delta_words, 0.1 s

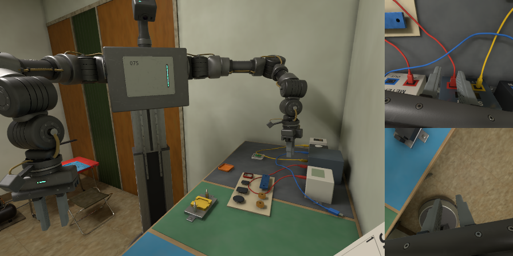R -327 298 378, 2 100 -8, -95 0 -31, 27. L 425 332 809, 6 100 -4, 65 0 76, 30. Base. Camera 1284, -1 23 97, 100 4 0

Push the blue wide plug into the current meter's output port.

R right 0 L left 34 near 60 cw 3 B500500500
